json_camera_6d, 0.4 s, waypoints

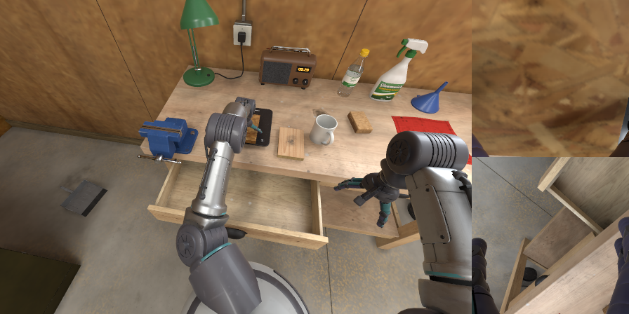R 255 96 410, 0 58 81, -57 -67 48, 83, tips 0 -50 96, 8 49 97, -8 49 97. L 37 -107 807, 5 31 95, 98 15 -10, 83, tips 0 63 87, 8 -62 89, -8 -62 89. Camera 1506, 0 -58 -81
{"right": {"position": [0.255, 0.096, 0.410], "rotation": [-0.823, 0.463, -0.329, -0.568, -0.669, 0.479], "gripper": 0.083, "thumb": [0.000, -0.050, 0.096], "index": [0.008, 0.049, 0.097], "middle": [-0.008, 0.049, 0.097]}, "left": {"position": [0.037, -0.107, 0.807], "rotation": [0.174, -0.937, 0.302, 0.983, 0.150, -0.103], "gripper": 0.083, "thumb": [0.000, 0.063, 0.087], "index": [0.008, -0.062, 0.089], "middle": [-0.008, -0.062, 0.089]}}

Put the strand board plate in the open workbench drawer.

{"right": {"position": [0.255, 0.096, 0.410], "rotation": [-0.823, 0.463, -0.329, -0.568, -0.669, 0.479], "gripper": 0.083, "thumb": [0.000, -0.050, 0.096], "index": [0.008, 0.049, 0.097], "middle": [-0.008, 0.049, 0.097]}, "left": {"position": [0.041, -0.125, 0.822], "rotation": [0.176, -0.919, 0.353, 0.983, 0.149, -0.103], "gripper": 0.083, "thumb": [0.000, 0.063, 0.088], "index": [0.008, -0.062, 0.089], "middle": [-0.008, -0.063, 0.088]}}
